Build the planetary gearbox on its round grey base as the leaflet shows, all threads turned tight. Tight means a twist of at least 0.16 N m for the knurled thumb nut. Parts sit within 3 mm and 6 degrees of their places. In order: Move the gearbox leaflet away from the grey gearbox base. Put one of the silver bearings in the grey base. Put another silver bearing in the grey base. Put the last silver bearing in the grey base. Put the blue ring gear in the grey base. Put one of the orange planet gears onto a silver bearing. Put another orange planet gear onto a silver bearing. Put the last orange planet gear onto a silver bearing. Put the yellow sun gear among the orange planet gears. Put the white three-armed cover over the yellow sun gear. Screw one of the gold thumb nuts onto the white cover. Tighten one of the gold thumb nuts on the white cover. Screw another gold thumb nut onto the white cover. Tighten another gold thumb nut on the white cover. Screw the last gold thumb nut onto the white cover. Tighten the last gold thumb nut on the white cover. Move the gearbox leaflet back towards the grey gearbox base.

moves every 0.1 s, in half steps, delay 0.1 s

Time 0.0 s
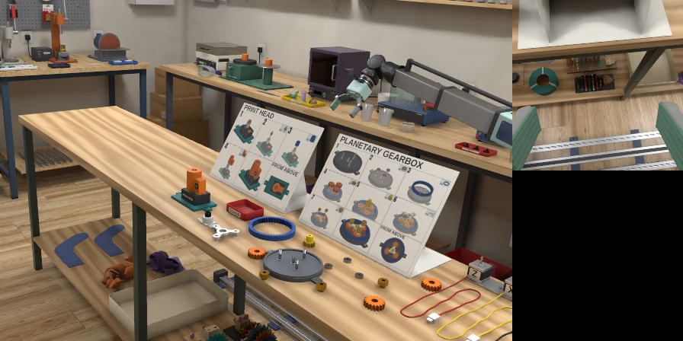C519 R586611767440572464444495583096e635574768

hold
R510498497502498498500
R526496490507496497500
R554490477513492494500
R586484464521486491500
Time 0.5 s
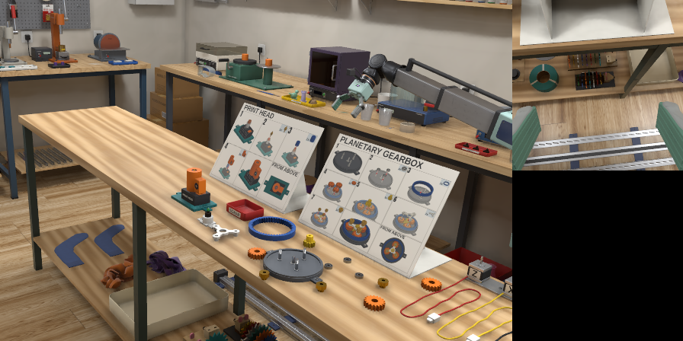C519 R589610767442573465443494582096e636574768

R614478454528482488500
R629476448532478488500
R633474444534476489500
R633476444536476491500
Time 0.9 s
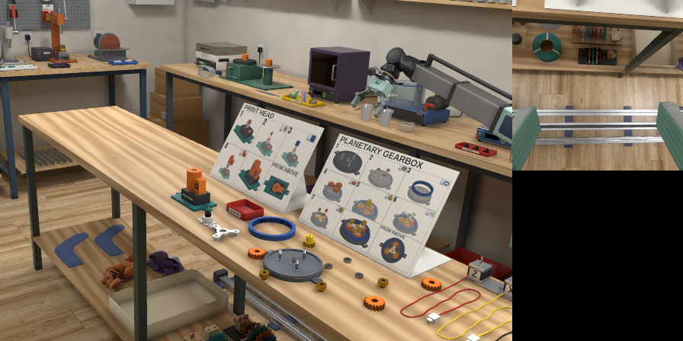C519 R608606759450582472434485573096e649567757

R635474445537474493500
R635474445537474495500
R635474445537472497500
R633474444538472499500
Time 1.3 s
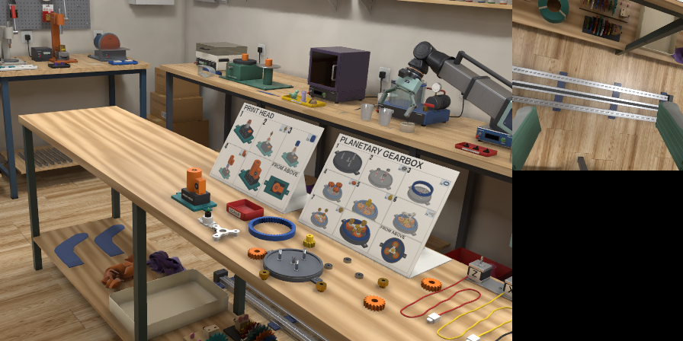C519 R632602749456589485423472557096e668561740

R633474444538470501500
R633474444538470505500
R631476446537470507500
R627476447535470509500
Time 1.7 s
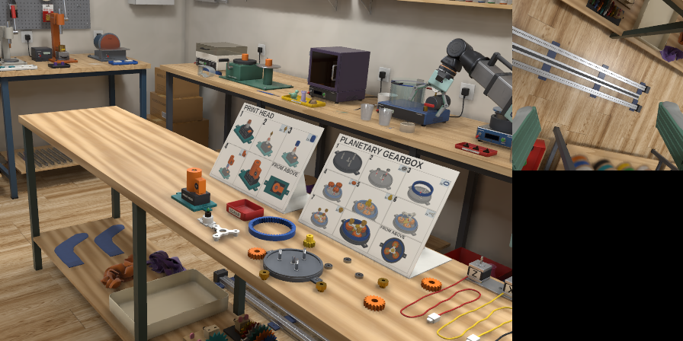C519 R656597739456590498416459535096e689557723

R605480454529474508500
R577484467521480505500
R543492482512488504500
R517496492506494501500
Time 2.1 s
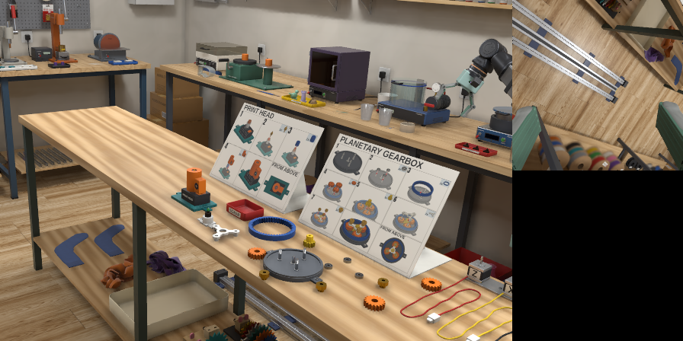C519 R674593732451587506414451514096e709557709

hold
hold
R500500500
B500500503
B500500511
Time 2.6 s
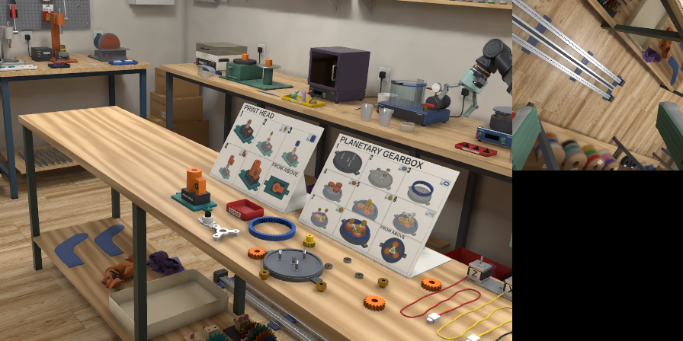C519 R675593731451587507414450512096e711557707

B500500523
B500500534
B500500544
B500500554
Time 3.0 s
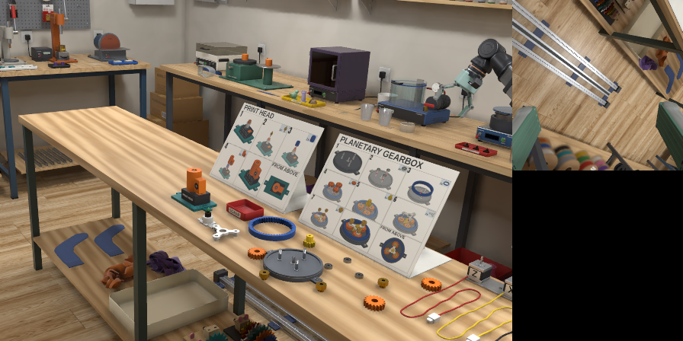C519 R668593726451587504413450507096e706557705

B500500562
B500500568
B500500573
B500500577
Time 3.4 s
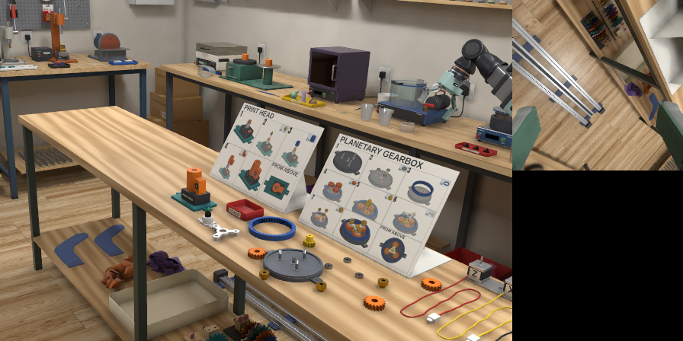C519 R649593709451587495414451491096e690557695

B500500579
B500500578
B500500576
B500500573
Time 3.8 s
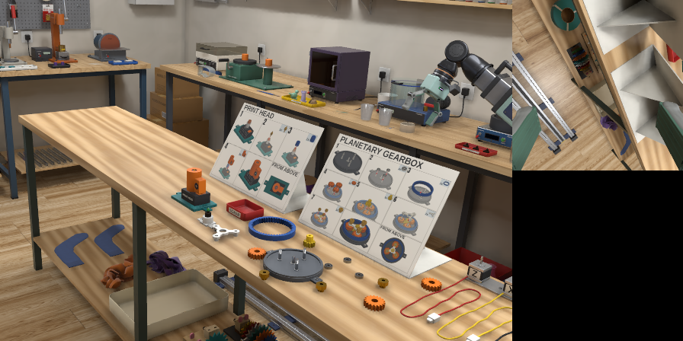C519 R630593682453587484418451471096e673557677

B500500569
B500500562
B500500553
B500500544
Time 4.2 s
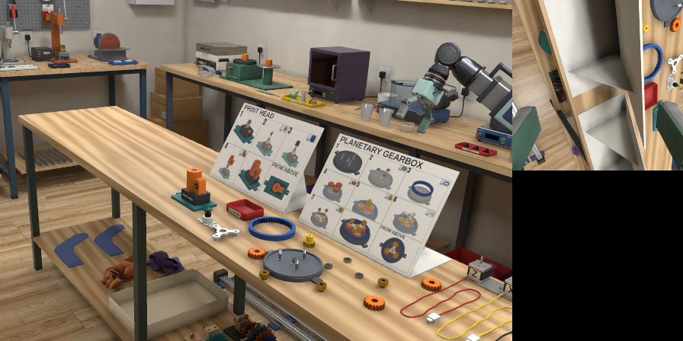C519 R619593655458587474426451454096e662557659

B500500534
B500500523
B500500512
hold
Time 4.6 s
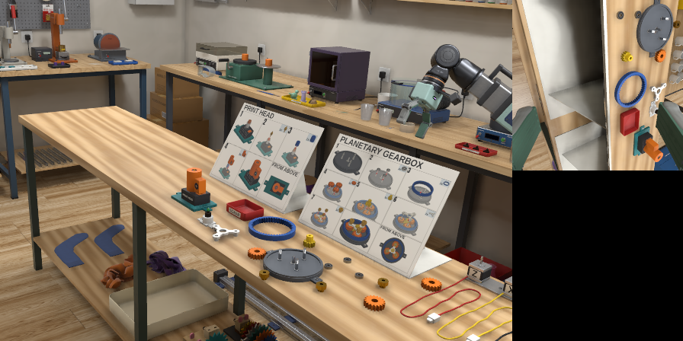C519 R616593640461587470431451447096e658557649

hold
hold
hold
R491514494500500500460
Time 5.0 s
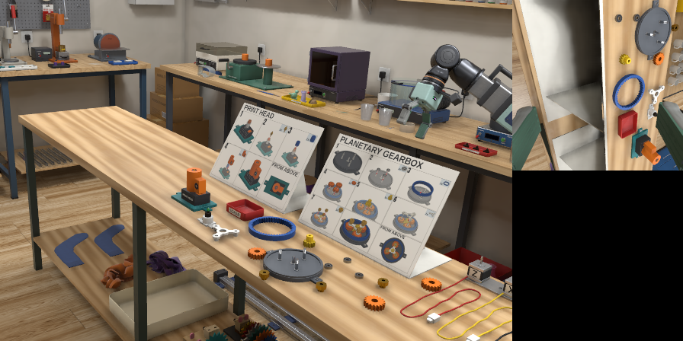C519 R616593639461587469432450446096e658557649

R481530487500500500460
R464554474500498500460
R455572468500498500460
R454578467500498500464
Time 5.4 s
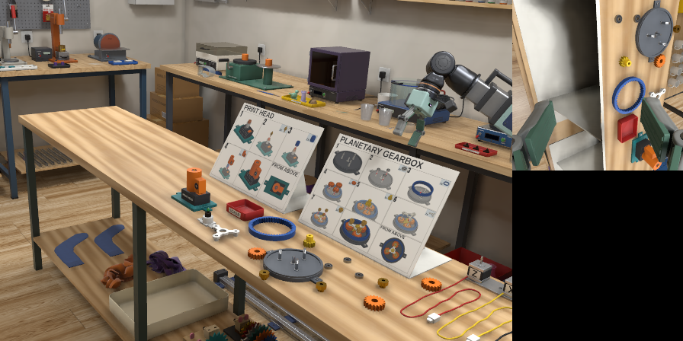C519 R612599636461587469432450446062e655560647

R462574471
R474556477
R482538486
hold
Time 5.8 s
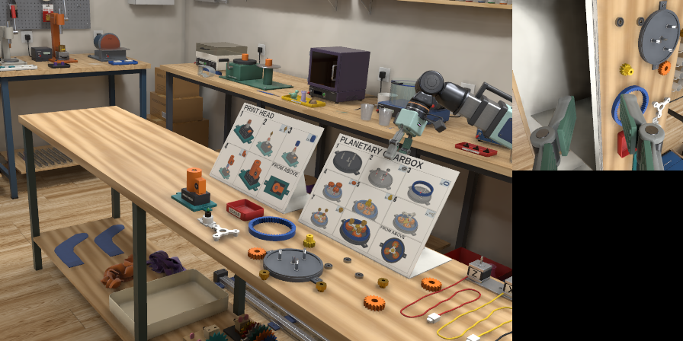C519 R605612631462587469432451446040e650571643

R498508497
R500502500
R500500500500500500460
hold
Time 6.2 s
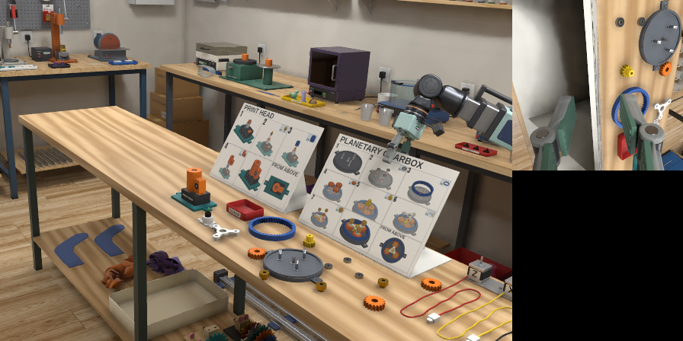C519 R604613631461587469432450446040e649573642

R500500500
hold
hold
hold
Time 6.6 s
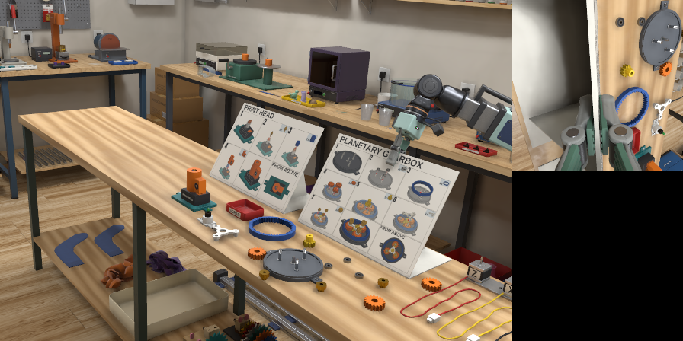C519 R604613631461587469432450446002e649573642

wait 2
R500490500
R500476500
R500450500
R500426500
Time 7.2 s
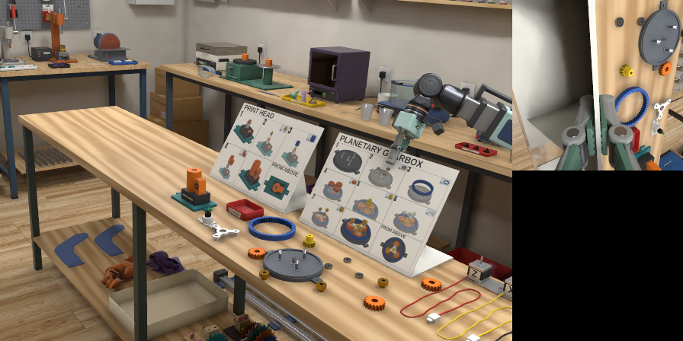C519 R604612631462587469432451446002e649572642

R500406500
R499398498
R490394493
R479394485
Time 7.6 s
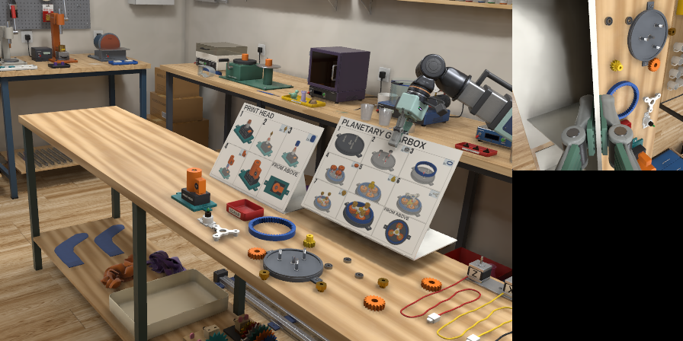C519 R604597631462587469432451446002e648559642

R466394473
R453394462
R442392453
R438394451
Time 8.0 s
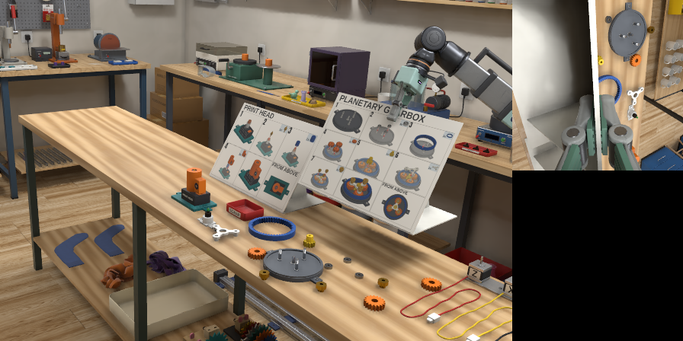C519 R599579627462587469432451445002e641543639

R440404452
R446418455
R458444466
R471466477
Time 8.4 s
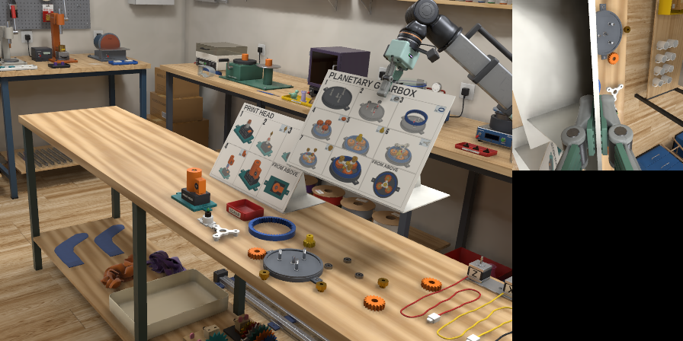C519 R589561618462587470432451445002e630527633

R485484489
hold
R499496498
hold
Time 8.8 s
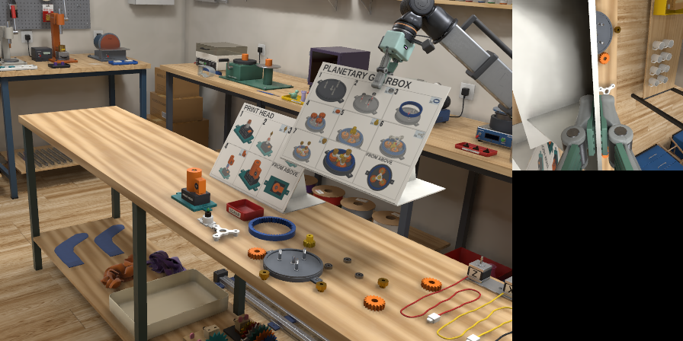C519 R585557615462587469432451446002e626523630

R503498500500500503500
hold
hold
R500498500498500501500
B503497500
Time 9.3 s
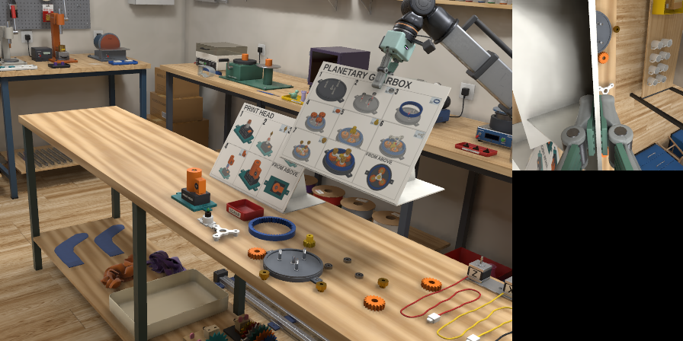C519 R585557615461587469432450446002e627523630

B508492500
B514485500
B520479500
B525474500
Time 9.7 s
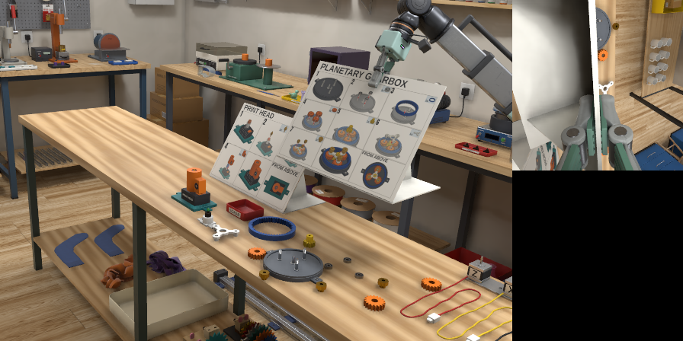C519 R582557618461587469432450446002e624523634

B530469500
B534464499
B538460499
B542457500
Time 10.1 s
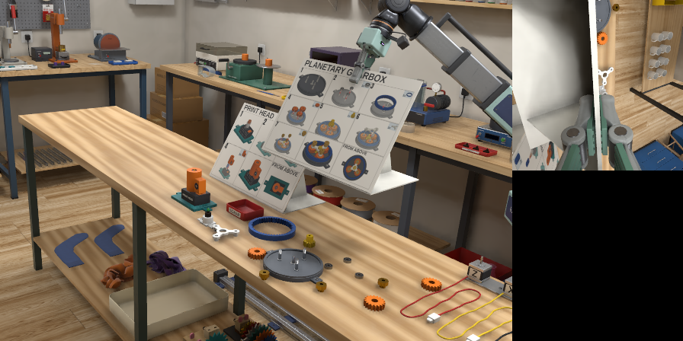C519 R569557635461587469432450446002e609523653

B545454500
B547451500
B548449500
B549449500
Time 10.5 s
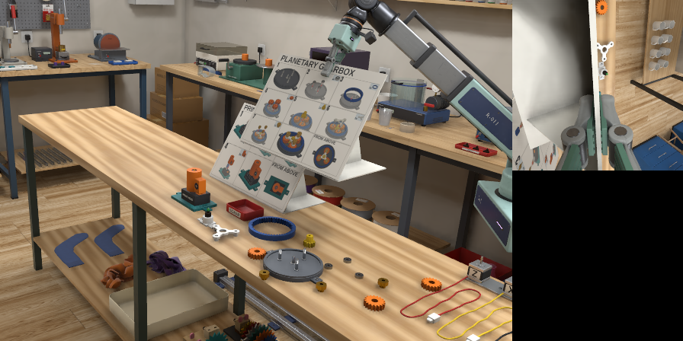C519 R553557655461587469432450446002e595523670

B549450499
B548450499
B546451500
B545453500
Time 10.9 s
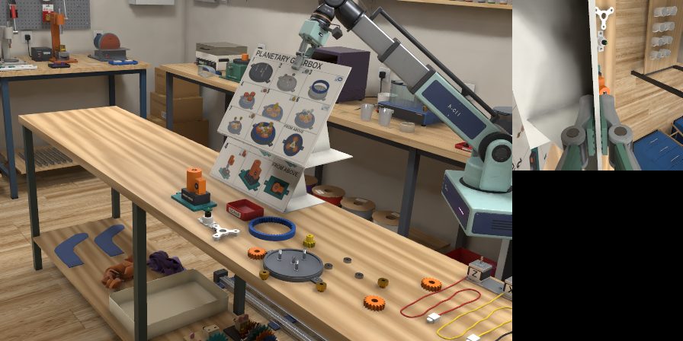C519 R532557682461587469432450446002e572523700

B542457500
B539460500
B535464500
B531468500
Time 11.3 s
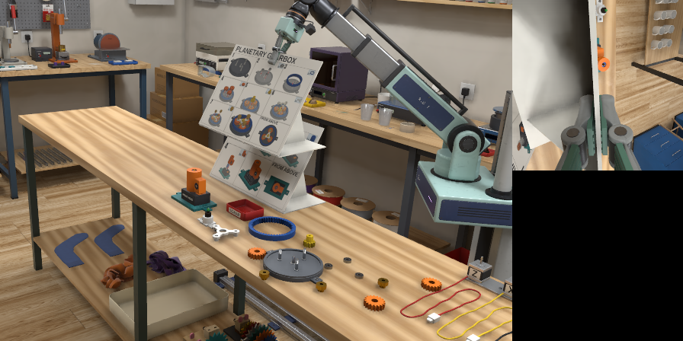C519 R517557700461587469432450446002e560523715

B526473500
B520478500
B515484500
B510491500
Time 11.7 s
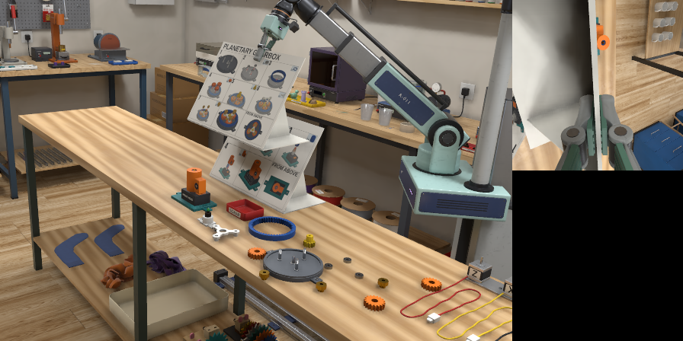C519 R506557714461587469432450446002e548523730

hold
hold
hold
hold
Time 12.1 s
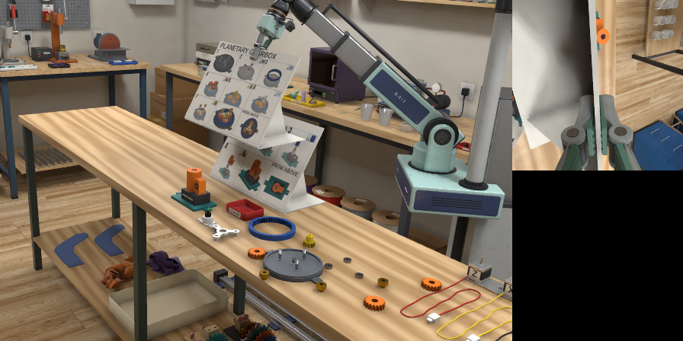C519 R505557715461587469432450446002e547523731

hold
hold
hold
R489498513
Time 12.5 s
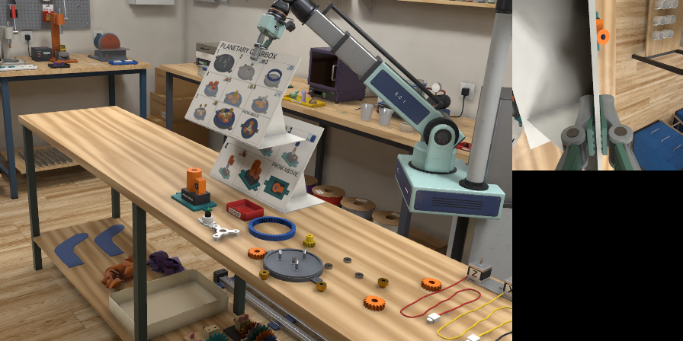C519 R505557715461587469432450446002e547523731

R475498530
R451498558
R428498582
R411498602
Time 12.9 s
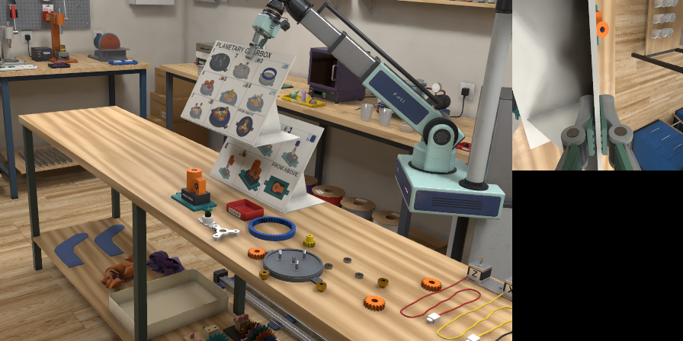C519 R499557722461586468432450446002e543523735

R402500611
R399498613
R400498614
R400498614
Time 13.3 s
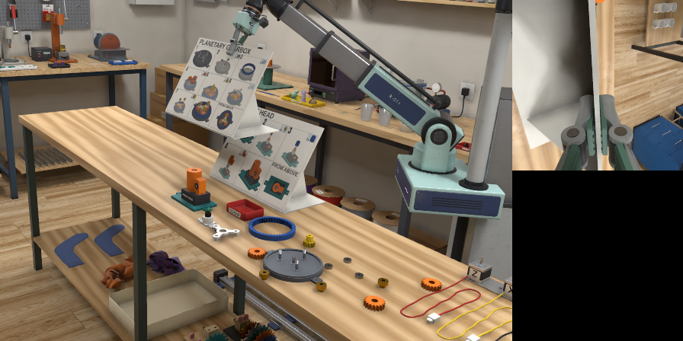C519 R480557743461587468432450446002e522521755

R402498613
R402498613
R400498614
R400498614
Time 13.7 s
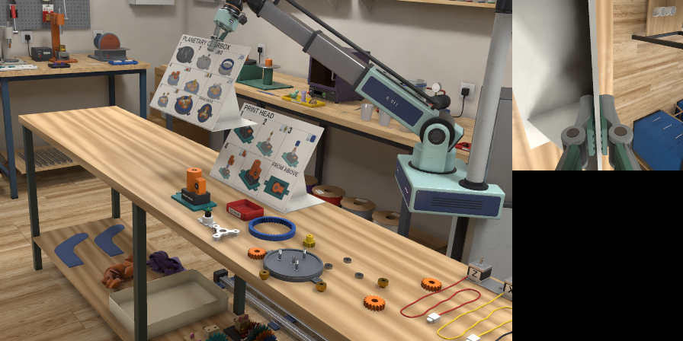C519 R464557761461587468432450446002e509520769

R399498613
R401498612
R402498613
R402500613
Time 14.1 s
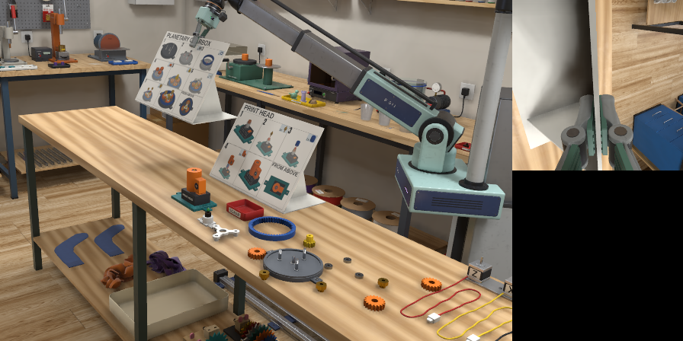C519 R446557781461587468432450446002e491519788

R408502611
R431520599
R460542588
R502570570
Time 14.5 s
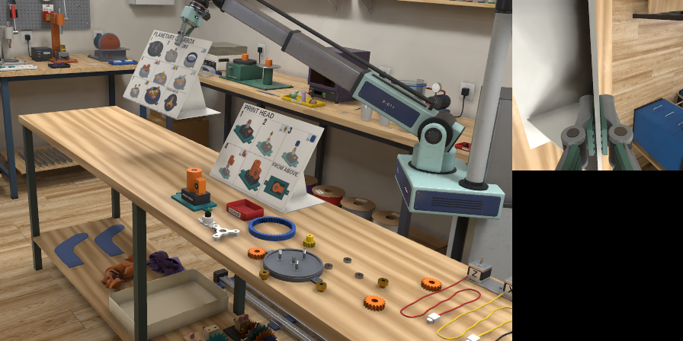C519 R431559800461587469432450446002e475519806

R532592558
R552606548
R559610544
R559610544
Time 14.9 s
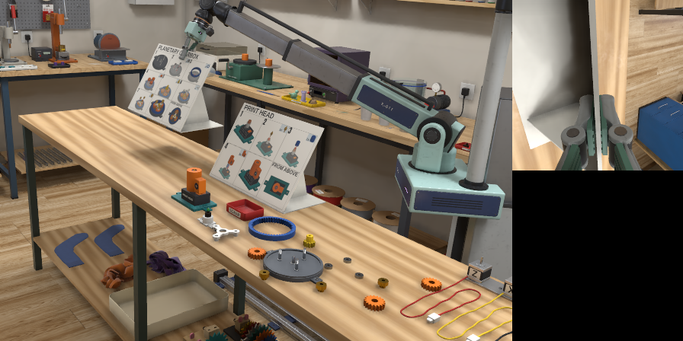C519 R436576810460586469433450446002e478533816

R554610540
R543610535
R530608525
R517600513
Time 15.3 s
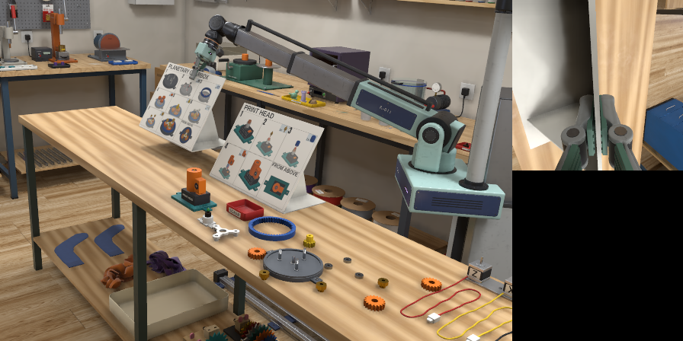C519 R445596817461586469433450446002e487551822

R509586506
R504564502
R501542502
R500524500
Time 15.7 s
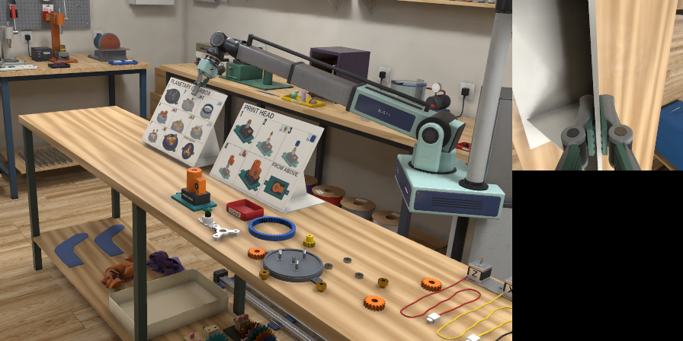C519 R446610818461586469432450446002e489566823

R500514500500500500534
R502506499
hold
hold
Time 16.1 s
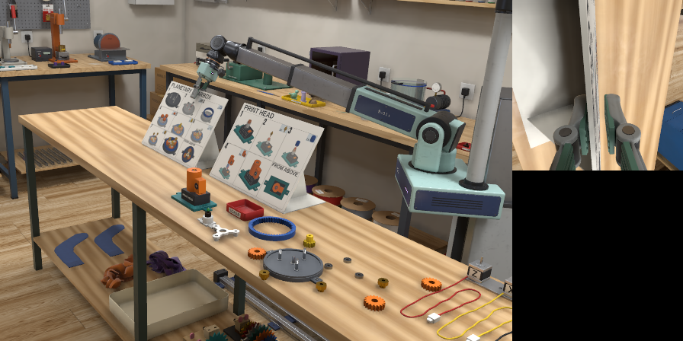C519 R446613818461587469432450446023e489569823

hold
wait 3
R504490505
R509476509
R522452516
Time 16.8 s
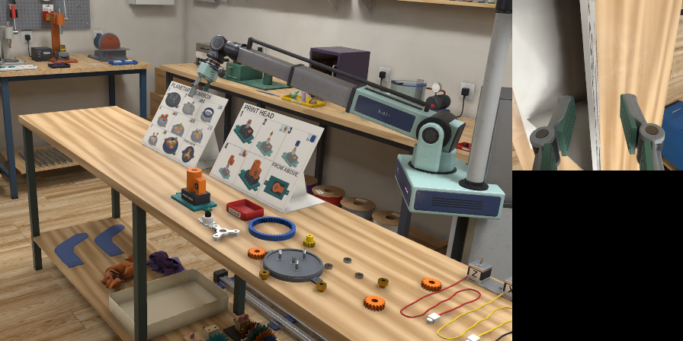C519 R447612819461587469432450446040e490568824

R532430524501500502500
R538416529502500503500
R540414528504500505500
R539428506504502505500
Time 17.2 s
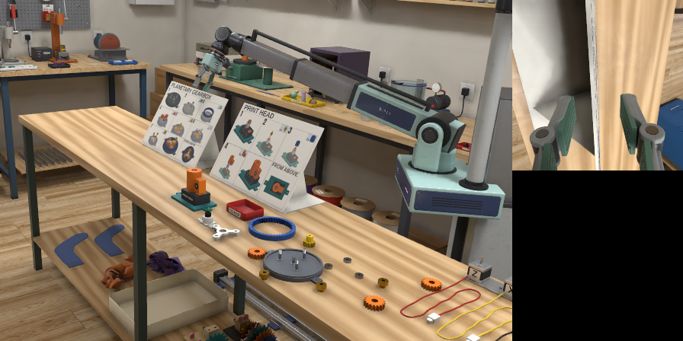C519 R451602822460586469433450446040e494559826

R538446475504504505500
R540468426504508502500
R545486388502512499500
R549496363501514494500
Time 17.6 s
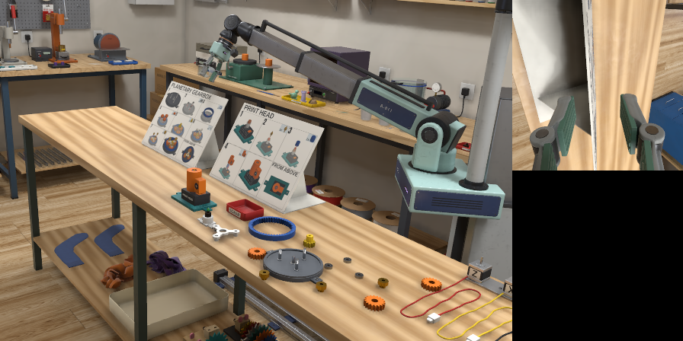C519 R458592819457586472433449446040e502550822

R551500352500516493500
R549500350499516491500
R550500348496516491500
R551502349495516489500
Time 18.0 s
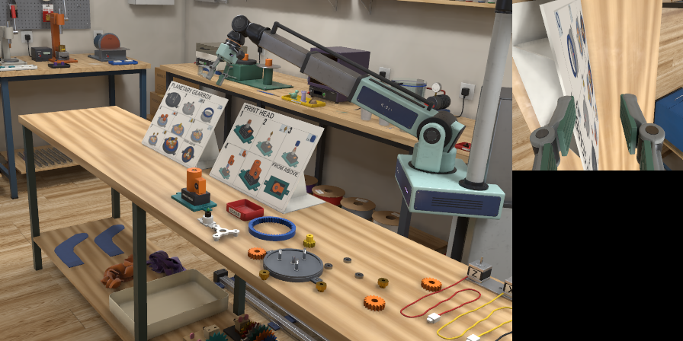C519 R467591794458588477426452453040e512549796

R550502348495516486500
R551500349495514486500
R550500348496514488500
R551500349495514489500
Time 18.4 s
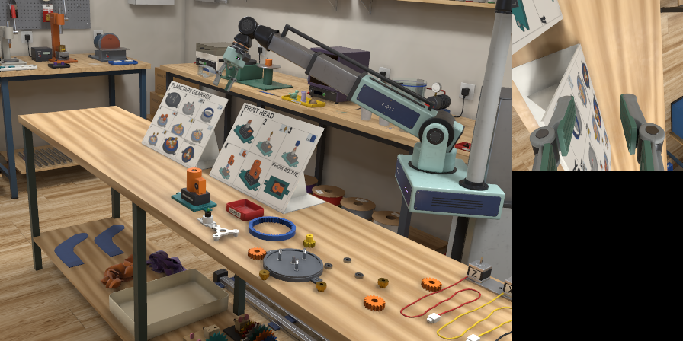C519 R476591767462590478419456462040e519549771

R551500349495514489500
R551500349495514489500
R550500348495514489500
R550500348493514490500
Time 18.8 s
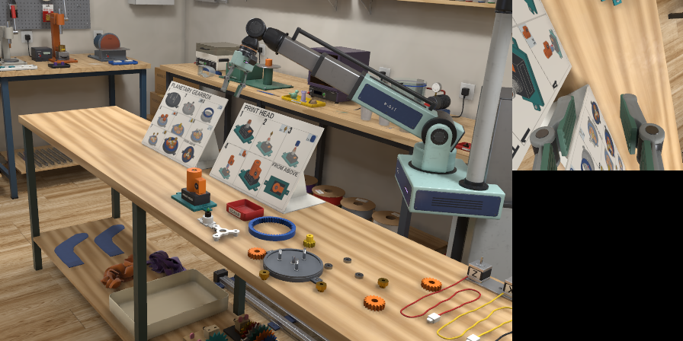C519 R485591740466592479413461470040e527549747

R551500349493516490500
R551500349493514490500
R550500348493514490494
R550500348493514490500
